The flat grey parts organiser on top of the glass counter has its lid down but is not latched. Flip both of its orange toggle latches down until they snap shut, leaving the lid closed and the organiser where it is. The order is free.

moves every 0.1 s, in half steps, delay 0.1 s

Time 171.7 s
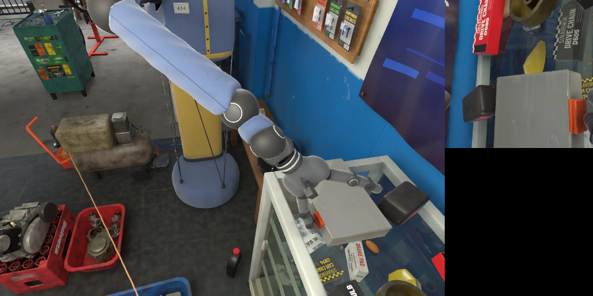C543 R569635342573565480433573492152t500408677i515590678m485591678e427542431

hold
hold
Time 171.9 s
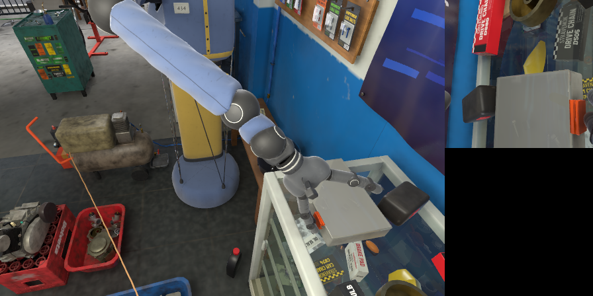C543 R569635342573565480433574492152t500408677i515590678m485591678e427542431

R484484500
R468470498e478482498
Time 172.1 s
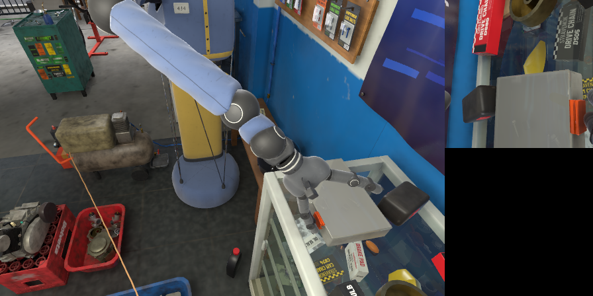C543 R567633341573565479433574492152t500408677i515590678m485591678e426541431

R458450495
R458438495
